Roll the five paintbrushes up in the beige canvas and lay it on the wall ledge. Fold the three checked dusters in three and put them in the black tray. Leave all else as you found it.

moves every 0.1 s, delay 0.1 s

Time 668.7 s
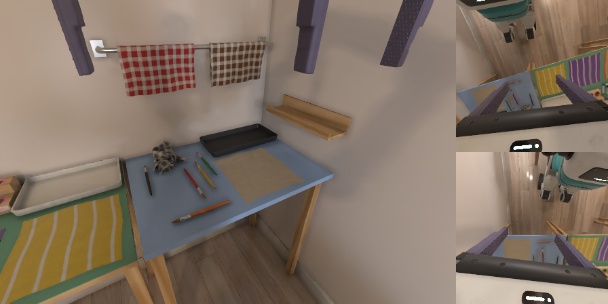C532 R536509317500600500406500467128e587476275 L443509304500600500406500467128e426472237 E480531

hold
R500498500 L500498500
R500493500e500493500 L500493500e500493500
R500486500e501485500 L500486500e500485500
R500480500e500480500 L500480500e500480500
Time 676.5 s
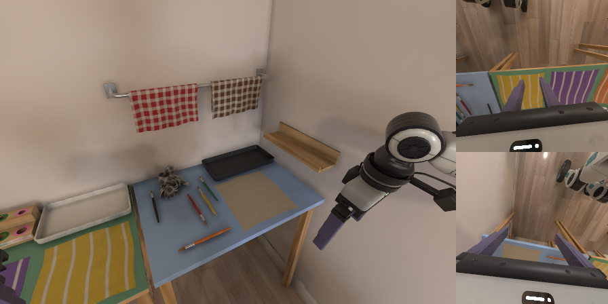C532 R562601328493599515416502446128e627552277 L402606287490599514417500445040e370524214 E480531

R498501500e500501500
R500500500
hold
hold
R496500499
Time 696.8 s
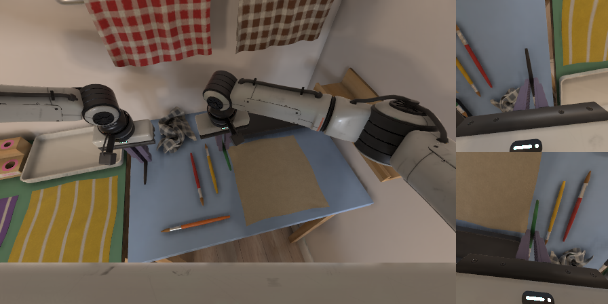C556 R498634343501598518403505475011e564561298 L436634333496598517402499482011e385532283 E500556

R531500485502501492500e520496499
R531500485501501493500e519495499
R530499485501501493500
R530500485501501492500
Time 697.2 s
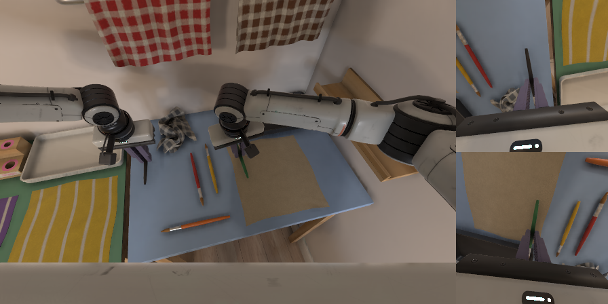C556 R511634337512597521404517477011e573560297 L436634333496598517402499482011e385532283 E500556

R530501485502501492500
R530500486502501492500
R528501487501501493500
R524502488501501494500
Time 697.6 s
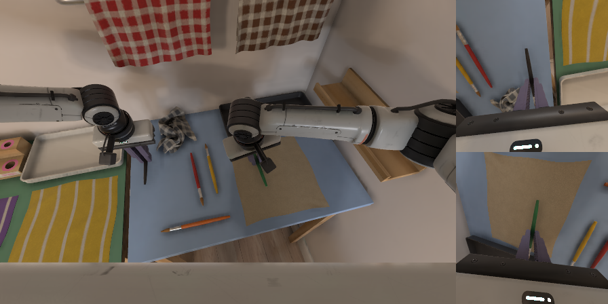C556 R524634330523594524407528479011e580560295 L436634333496598517402499482011e385532283 E500556

R519504489501501495500
R514505491
R510506494e506499498
R507508495500500499500
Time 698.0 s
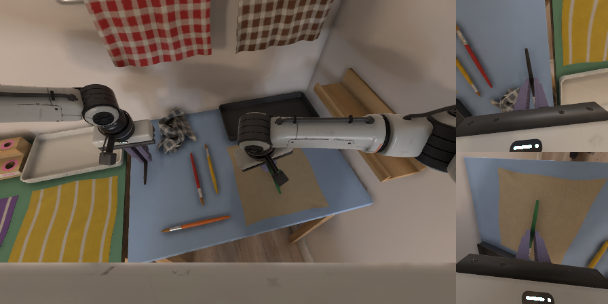C556 R533635325530592525408535480011e585561293 L436634333496598517402499482011e385532283 E500556

R505508495
R505507496
R504506497
R502505499
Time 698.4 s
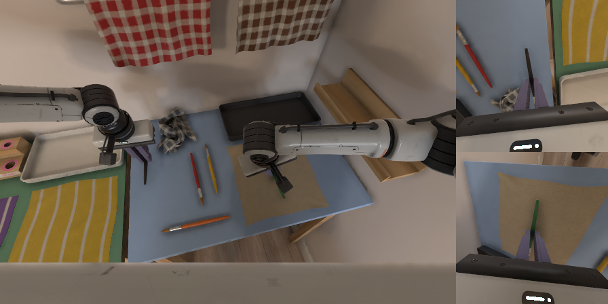C556 R535639323531592525409536480011e587561292 L436634333496598517402499482011e385532283 E500556

R501503500
R500503500
R500503500
R500502500
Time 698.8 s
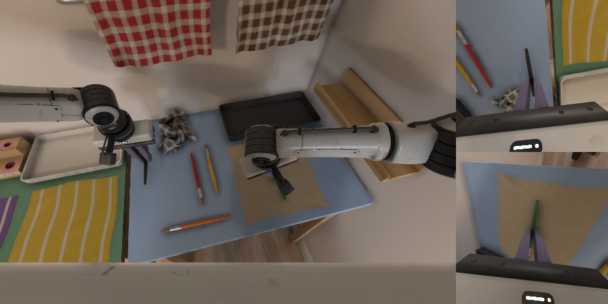C556 R536641323531592525409536480011e587562292 L436634333496598517402499482011e385532283 E500556

R500501500
R500501500
hold
hold
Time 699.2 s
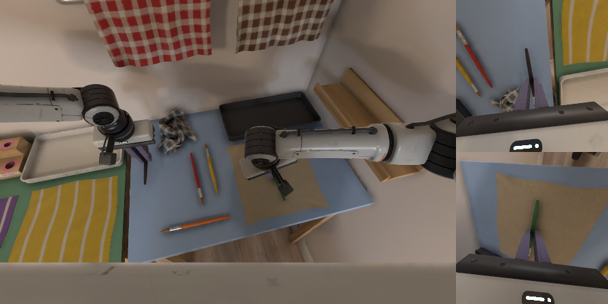C556 R536641323531592525409536480011e587562292 L436634333496598517402499482011e385532283 E500556

hold
R500500500500500500508
R500500499500500500510
R500500499500500501507
hold
R500500500
hold
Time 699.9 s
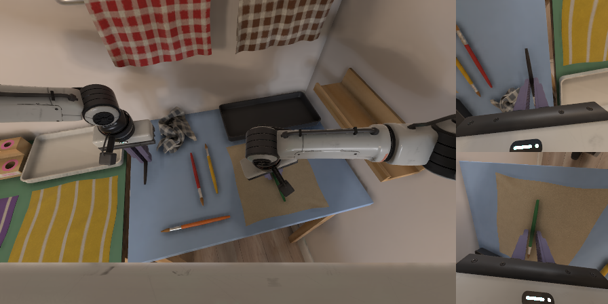C556 R536641322530592525408535480021e588562291 L436634333496598517402499482011e385532283 E500556

hold
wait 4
R500499500
R499498499
R499497499
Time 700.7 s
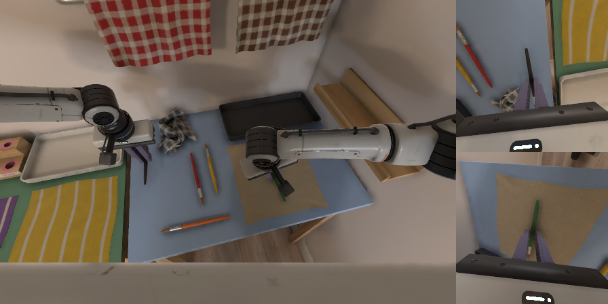C556 R536641322530592525408535480018e588562291 L436634333496598517402499482011e385532283 E500556

R498495499
R498494499500501499500
R498493498
R496492499500500500500
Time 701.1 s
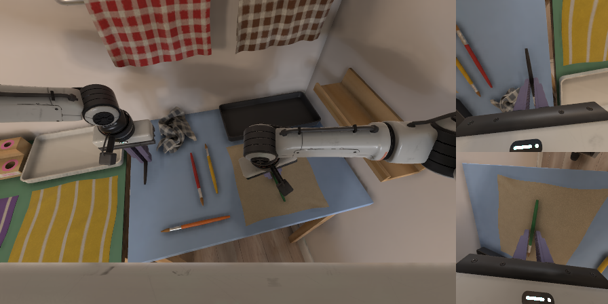C556 R535639322531592525409536481018e587562292 L436634333496598517402499482011e385532283 E500556

R493491499499500501503
R487490500499499503500
R482489502499499504506
R478489503498499505500 L499499498
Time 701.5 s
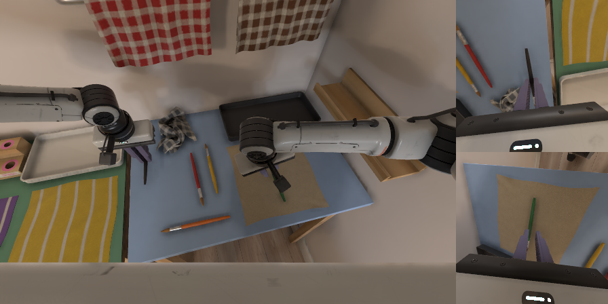C556 R531635322528593524408533480020e586561293 L436634333496598517402499482011e385532283 E500556

R474490503498499506500 L497499497
R471493504498500507500e487498505 L494499494
R469497504498500507500e485499505 L492499491500499499500
R468500504499499507500e484501504 L491498489
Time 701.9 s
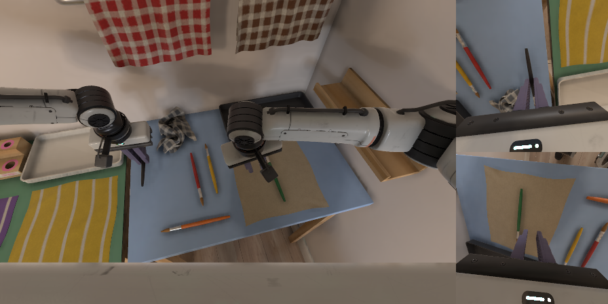C556 R519631324519596521405523478024e581560295 L434634331496598517402499482011e383532281 E500556

R467502504499499507503 L489497488499499500500
R467503505498500507500 L488497487
R467503504498500507500 L489498486
R467502504499500507500 L489498486500499500500e490495487
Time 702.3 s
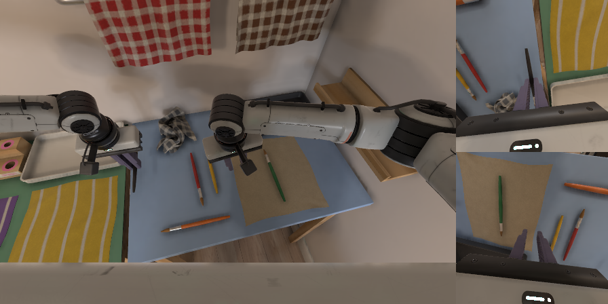C556 R504632326509598519403513477027e573561297 L429632326497599517402500481011e378532276 E500556

R468503504499500506500 L489498486e490496486
R470504504499499506500 L490498488e490503485
R474505503499499506500 L491499490499499500500
R482506504500500504500 L494498493
